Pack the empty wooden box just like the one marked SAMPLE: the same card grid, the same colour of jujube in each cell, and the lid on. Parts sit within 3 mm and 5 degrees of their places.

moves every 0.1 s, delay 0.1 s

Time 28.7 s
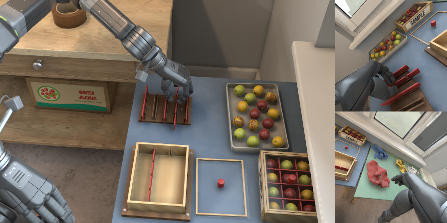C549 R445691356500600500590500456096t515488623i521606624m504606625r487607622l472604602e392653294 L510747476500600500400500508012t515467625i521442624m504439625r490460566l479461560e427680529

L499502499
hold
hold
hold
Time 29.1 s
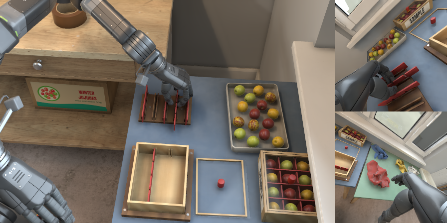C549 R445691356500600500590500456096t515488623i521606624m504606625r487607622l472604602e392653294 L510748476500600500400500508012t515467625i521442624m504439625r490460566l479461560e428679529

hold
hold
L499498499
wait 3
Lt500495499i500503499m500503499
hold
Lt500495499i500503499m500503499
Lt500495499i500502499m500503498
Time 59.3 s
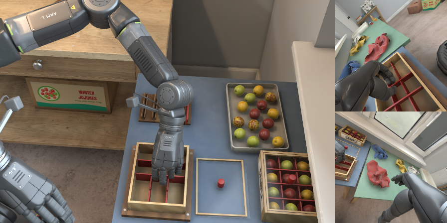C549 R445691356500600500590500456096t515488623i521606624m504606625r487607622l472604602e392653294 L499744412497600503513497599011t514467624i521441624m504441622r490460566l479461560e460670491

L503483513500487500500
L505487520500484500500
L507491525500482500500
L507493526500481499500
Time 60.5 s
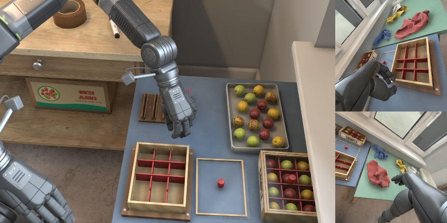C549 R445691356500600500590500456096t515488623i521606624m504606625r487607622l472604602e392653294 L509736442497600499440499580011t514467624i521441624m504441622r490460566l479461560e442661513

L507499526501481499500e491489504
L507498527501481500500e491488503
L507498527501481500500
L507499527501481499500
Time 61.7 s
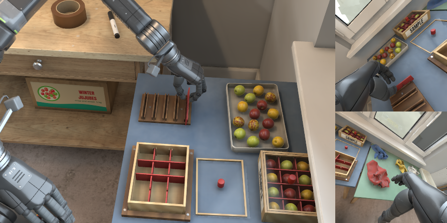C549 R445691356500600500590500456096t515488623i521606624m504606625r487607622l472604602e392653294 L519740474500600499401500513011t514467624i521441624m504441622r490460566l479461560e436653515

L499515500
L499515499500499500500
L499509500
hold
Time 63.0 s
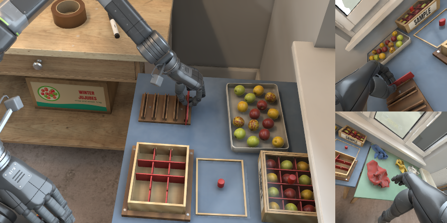C549 R445691356500600500590500456096t515488623i521606624m504606625r487607622l472604602e392653294 L519748476499600500400499507002t515462624i521445623m504445621r490460566l479461560e439656514

Lm501503499
Lt501494498
hold
Lm500503498
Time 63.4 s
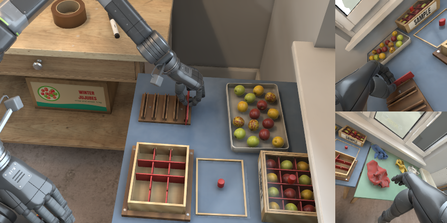C549 R445691356500600500590500456096t515488623i521606624m504606625r487607622l472604602e392653294 L519748476499600500400499507000t515461623i521446622m505446621r490460566l479461560e439656514

hold
L499497499
L499490499
L499481500
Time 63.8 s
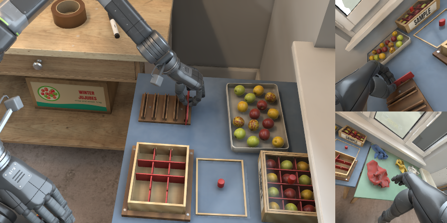C549 R445691356500600500590500456096t515488623i521606624m504606625r487607622l472604602e392653294 L519747476499600500400499507000t515461623i521446622m505446621r490460566l479461560e439656514

L499474499
L498471498500502500500e492486500
L497474492501507500500
L495479484501513500500
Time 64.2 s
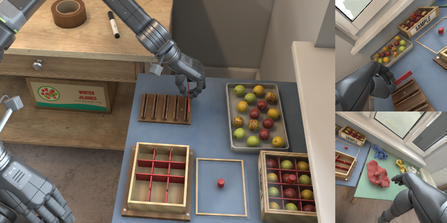C549 R445691356500600500590500456096t515488623i521606624m504606625r487607622l472604602e392653294 L519736474500600500401500512000t515461623i521445622m505447620r490460566l479461560e435650515

L492486476500517500500
L491489471500519500500
L491493468500519500500
L490496467500519500500
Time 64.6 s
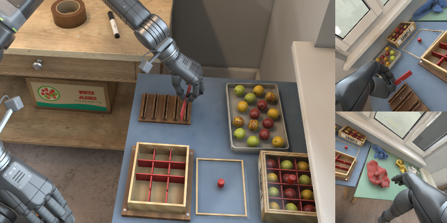C549 R445691356500600500590500456096t515488623i521606624m504606625r487607622l472604602e392653294 L516731463500600501407499538000t515461623i521445622m505447620r490460566l479461560e436651515

L490497468500519499500
L490498468500520499500
L490498467500520500500
L490498467500519500500
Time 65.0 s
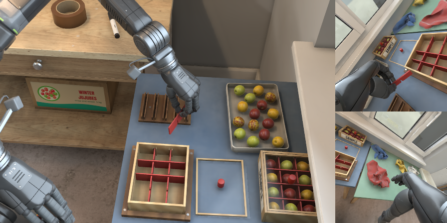C549 R445691356500600500590500456096t515488623i521606624m504606625r487607622l472604602e392653294 L512731449500600501422499563000t515461623i521445622m505447620r490460566l479461560e439653513

L490498467500519500500
L490499468500519500500
L490499468499519500500
L490499467499520499500
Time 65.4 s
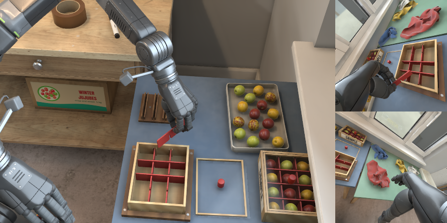C549 R445691356500600500590500456096t515488623i521606624m504606625r487607622l472604602e392653294 L508731435501600501443499582000t515461623i521445622m505447620r490460566l479461560e445656508

L490498467500520499500
L490498468500519500500
L490498467500519500500
L490499468499519499500
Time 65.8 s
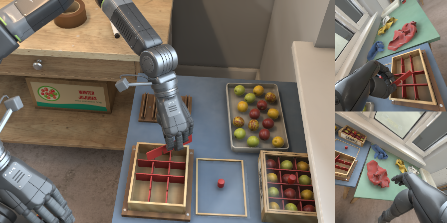C549 R445691356500600500590500456096t515488623i521606624m504606625r487607622l472604602e392653294 L505731423501600501466499594000t515461623i521445622m505447620r490460566l479461560e450658504

L490499467499520499500
L490499468500519500500
L490499469500518500500
L491500472500517499500
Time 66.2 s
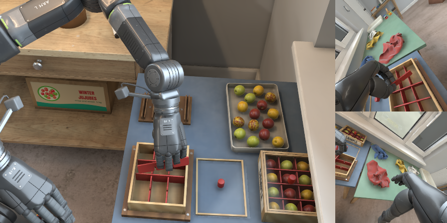C549 R445691356500600500590500456096t515488623i521606624m504606625r487607622l472604602e392653294 L500731407502600500497500600000t515461623i521445622m505447620r490460566l479461560e458662492

L493502478500513499500
L495504486499508500500
L497504494
hold
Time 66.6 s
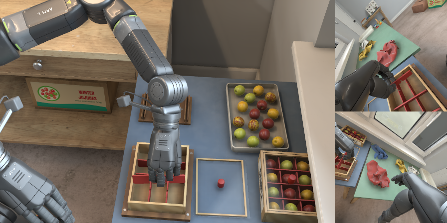C549 R445691356500600500590500456096t515488623i521606624m504606625r487607622l472604602e392653294 L498733401503600500511500599000t515461623i521445622m505447620r490460566l479461560e461665487

L499499500
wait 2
L499501500502501499500
L499503500504503499500
L499503500505503499500
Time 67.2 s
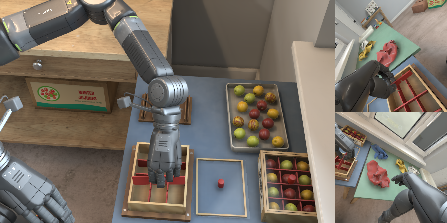C549 R445691356500600500590500456096t515488623i521606624m504606625r487607622l472604602e392653294 L498733401503600500512499599000t515461623i521445622m505447620r490460566l479461560e461665486

L498504500505503499500
L498505499
L498506499
L498507500501500500500
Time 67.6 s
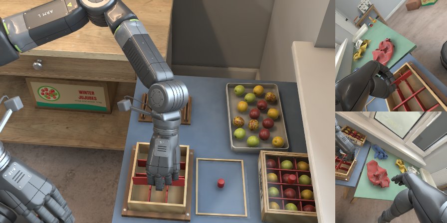C549 R445691356500600500590500456096t515488623i521606624m504606625r487607622l472604602e392653294 L498736401504600506516493599000t515461623i521445622m505447620r490460566l479461560e462664483

L498507500
L499507500500500502500
L500508500500500504500
L500509500500500505500
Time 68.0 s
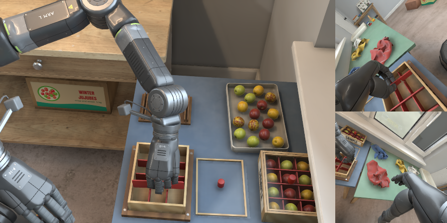C549 R445691356500600500590500456096t515488623i521606624m504606625r487607622l472604602e392653294 L498740401502600507516493598000t515461623i521445622m505447620r490460566l479461560e463667482

L501509500500500504500
L500505500
hold
L498499500500500500500
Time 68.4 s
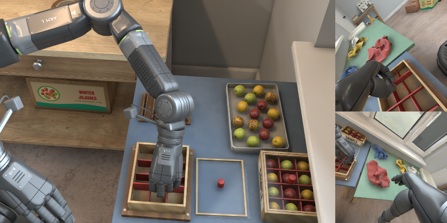C549 R445691356500600500590500456096t515488623i521606624m504606625r487607622l472604602e392653294 L498743401497600507516493598000t515461623i521445622m505447620r490460566l479461560e464669481

hold
hold
hold
L500499500
hold
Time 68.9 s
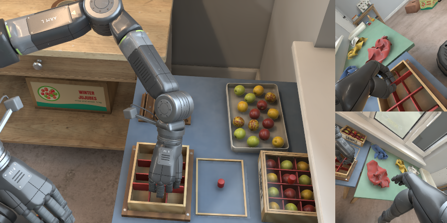C549 R445691356500600500590500456096t515488623i521606624m504606625r487607622l472604602e392653294 L498743401497600507516493598000t515461623i521445622m505447620r490460566l479461560e464669481

hold
hold
L499505500
L499511500500500501500
L499514500
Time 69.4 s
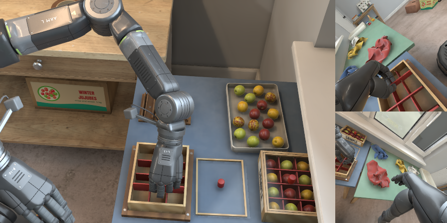C549 R445691356500600500590500456096t515488623i521606624m504606625r487607622l472604602e392653294 L498745401497600507516493598000t515461623i521445622m505447620r490460566l479461560e464671480

L500511500
L499506500
L499501500
hold
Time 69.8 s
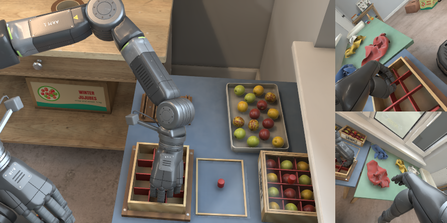C549 R445691356500600500590500456096t515488623i521606624m504606625r487607622l472604602e392653294 L499749401496600507516494598000t515461623i521446622m505447620r490460566l479461560e465673480

hold
Lt500502500i500498500m500498500
Lt500501499
Lt500501499
Lt500502500i500498500m500498500
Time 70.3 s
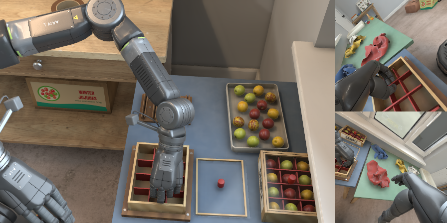C549 R445691356500600500590500456096t515488623i521606624m504606625r487607622l472604602e392653294 L499749401496600507516494598003t515462623i521444622m505445620r490460566l479461560e465673480

Lt500503501
hold
Li500498500m500498501
Lm500497501
Li500498500
L499499500501500500500i500498500m500497501
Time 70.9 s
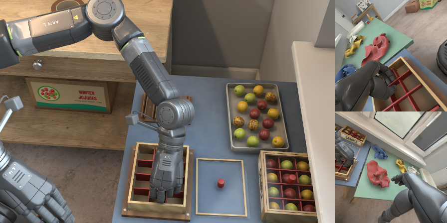C549 R445691356500600500590500456096t515488623i521606624m504606625r487607622l472604602e392653294 L499749401496600507516494598008t515465624i521441622m505443620r490460566l479461560e465673480

Li500498501
Lt499500500i500497501m500497502
Lt499505501i499501501m501498500
Li499501501
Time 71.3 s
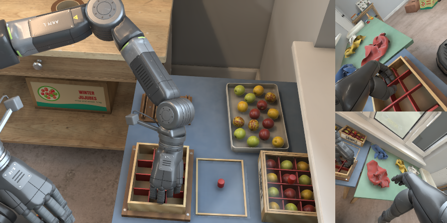C549 R445691356500600500590500456096t515488623i521606624m504606625r487607622l472604602e392653294 L499749401496600507516493598010t515465624i521438623m505442621r490460566l479461560e465673480

Li500501500
L498499499t500503500i500498501m500498500
hold
Lm499498500
Li500498501
Lm500498500
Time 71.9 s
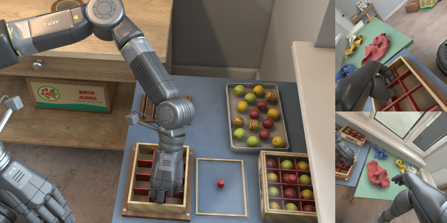C549 R445691356500600500590500456096t515488623i521606624m504606625r487607622l472604602e392653294 L498749401496600507516493598017t514471624i521436625m505443619r490460566l479461560e465673480

Lm500498500
hold
Lm500498500
Lm500498500
hold
L499498499m500498500
L499492499
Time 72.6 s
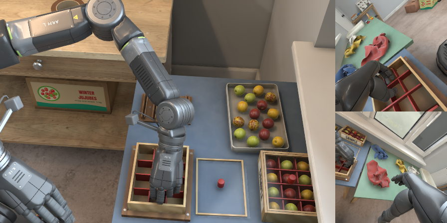C549 R445691356500600500590500456096t515488623i521606624m504606625r487607622l472604602e392653294 L498749401496600507516493598017t514471624i521436626m505443617r490460566l479461560e465673480

L499483499m500498500
L499471500m500497502
L499462500e495479502
L499453500
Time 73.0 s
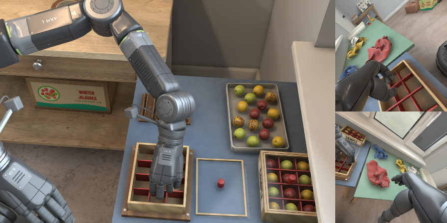C549 R445691356500600500590500456096t515488623i521606624m504606625r487607622l472604602e392653294 L498741401496600508516493598018t514471624i521436626m505440619r490460566l479461560e464669480

L499447500
L499448500m499500501
L499455500
L499465500
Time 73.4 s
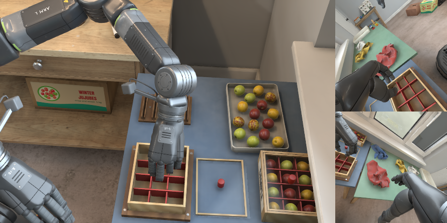C549 R445691356500600500590500456096t515488623i521606624m504606625r487607622l472604602e392653294 L498717401496600507516493598019t514471624i521435626m504439620r490460566l479461560e460658481

L499475500m500500501
L499486500
hold
Lm500499501
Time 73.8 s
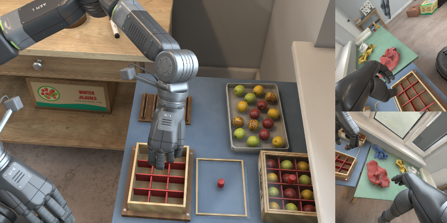C549 R445691356500600500590500456096t515488623i521606624m504606625r487607622l472604602e392653294 L498711401496600508516493598019t514471624i521435626m504439622r490460566l479461560e459655481

hold
R499500500 L499500499
R500505500e506512499 L500506499m500499501e503508499
R501514499500500501500e513527497 L500515499500500501500e506519501
R501523499e517537496 L501524500e508527503
R501527499e517540496 L501528500m500499501e508529504
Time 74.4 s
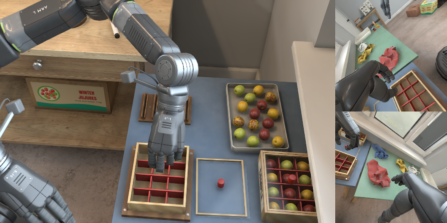C549 R445695356499600500590501456096t515488623i521606624m504606625r487607622l472604602e395658294 L498715401495600508516493598020t514471624i521435626m504438623r490460566l479461560e461659481

R500527499500500500500e517538497 L500527500e508529504
R499522500e516533498 L499521500500500500500e507526504
R497520501e516533498 L498519500m500499501e506526504
R497518501e517532499 L497517501e506524505
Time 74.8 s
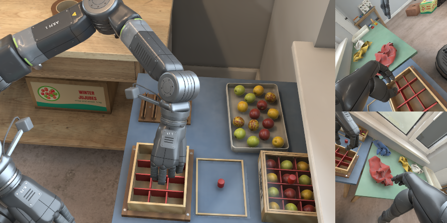C549 R446706355499600500590501456096t515488623i521606624m504606625r487607622l472604602e402674292 L499727401495600508516493598020t514471624i521435626m504437624r490460566l479461560e464671483

R497511501e516526501 L497510500500500499500e504520505
R496502501500500499500e511515502 L497500501m500499501e502511503
Re505506502 L497496500500500499500
hold
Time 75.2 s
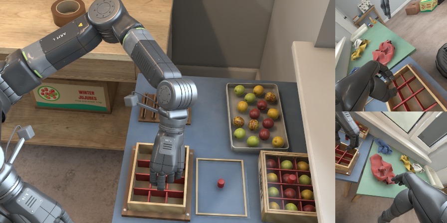C549 R445712356500600500590500456096t515488623i521606624m504606625r487607622l472604602e409685293 L499731401496600508516493598021t514471624i521435626m504435625r490460566l479461560e465679486

R498499500
R500501499 L500502500
hold
Lt500503501i500495501m500503498
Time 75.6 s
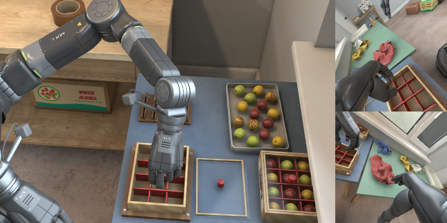C549 R445711356500600500590500456096t515488623i521606624m504606625r487607622l472604602e408685293 L498731401496600508516493598021t514471624i521436626m504435625r490460566l479461560e465678486

Lt500514502i499482502m501514487
R498499500 Lt500528501i496471501m501519471
Lt501532499i495470498m502516460
Lt501524498i496480497m501507466
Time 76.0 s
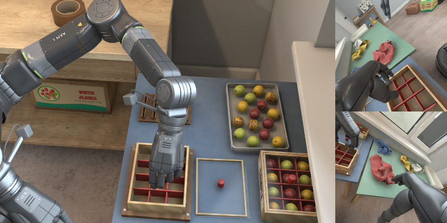C549 R445711356500600500590500456096t515488623i521606624m504606625r487607622l472604602e408685293 L498731401496600508516493598037t514485626i519417628m505450610r490460566l479461560e465678486

Lt501513498i498488497m501500482
Lt500507498m500500492
hold
hold
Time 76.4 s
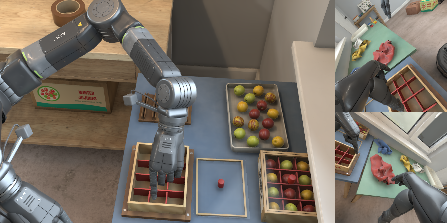C549 R445711356500600500590500456096t515488623i521606624m504606625r487607622l472604602e408685293 L499731401496600508516493598071t515511623i515395624m506456575r490460566l479461560e465678486

hold
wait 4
L504499507499496500500t500499501i500507502
L510499514499491500500t500493502i500513502
L517499522499487500500t500489501i500516501
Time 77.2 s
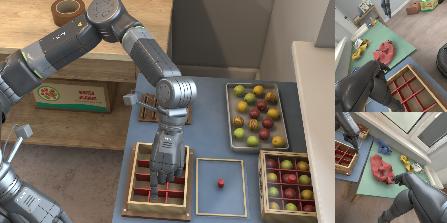C549 R445711356500600500590500456096t515488623i521606624m504606625r487607622l472604602e408685293 L500731403496600507512494599069t515512623i515399625m506457574r490460566l479461560e464679488

L521498527500484499500t500488501i499512500
L523498530500482499500t500491500i499510500
L524499531499482499500t500494500i500512500
L525499531499482499500t500495500i500511500
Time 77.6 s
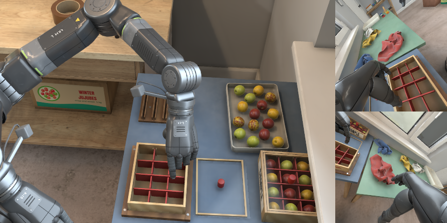C549 R445711356500600500590500456096t515488623i521606624m504606625r487607622l472604602e408685293 L509731414495600505488494599046t515498625i515416626m506457574r490460566l479461560e461680496

L525499531500481499500t500493500i500506500
L524499530500481499500t500491500i500505500
L523498530500481499500t500491500i500504500
L524498531500481499500t500491500
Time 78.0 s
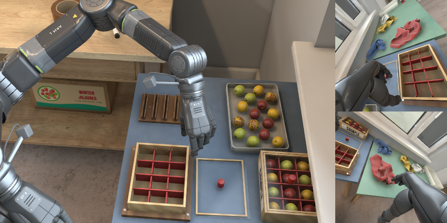C549 R445711356500600500590500456096t515488623i521606624m504606625r487607622l472604602e408685293 L521731428495600502461496592033t515489625i515425626m506457574r490460566l479461560e457681501

L524498531500481498500t500500499
L524499531500482498500t500497499i500506499m500500499r500500499l500500499
L524498530500482499500i500501500m500499500r499500500l500501500
L524498530500481499500t500495500r500501500
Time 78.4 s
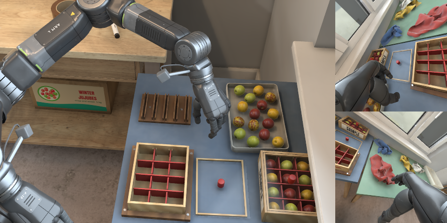C549 R445711356500600500590500456096t515488623i521606624m504606625r487607622l472604602e408685293 L530731440496600501440497580027t515485624i515428625m506457574r490460566l479461559e455681504

L523498530500481498500t500499500i500499500m500500501r500500501
L524499531501481498500t500496500i500505499m500500499r500500499l501499499
L524499531501481499500t500498500i500499500m500500501r500499500l500499500
L524499529501482499500i500498500m500500501
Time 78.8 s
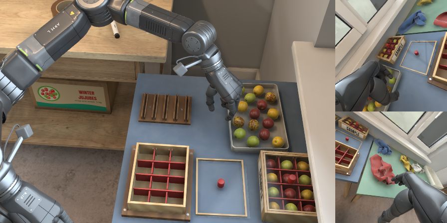C549 R445711356500600500590500456096t515488623i521606624m504606625r487607622l472604602e408685292 L543731455497600499418498557021t515480624i515431625m506457573r490460566l479461559e455681504

L524500530501482498500m500500501
L524502530501481498500
L522507530501481499500
L520513525500482499500
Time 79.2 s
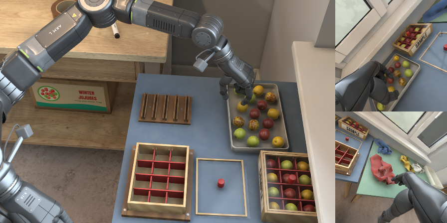C549 R445711356500600500590500456096t515488623i521606624m504606625r487607622l472604602e408685292 L554733468499600500405499532022t515479624i515428625m506457575r490459566l478461560e458681501

L517518521501483498500
L510519513501486498500
L504517506501490499500
L500510502500494499500
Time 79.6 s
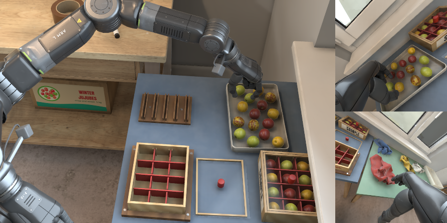C549 R445711356500600500590500456096t515488623i521606624m504606625r487607622l472604602e408685292 L560741476500600500400500509022t515479624i515428625m506457575r490459566l478461560e460682498

hold
hold
hold
hold
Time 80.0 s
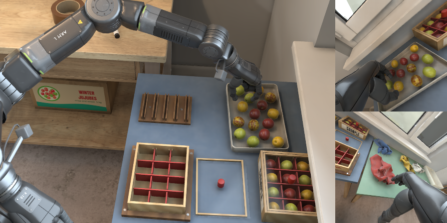C549 R445711356500600500590500456096t515488623i521606624m504606625r487607622l472604602e408685292 L560743476501600500400501506022t515479624i515428625m506457575r490459566l478461560e460682498

hold
L498497498
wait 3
L500506500501500501500
L500514500
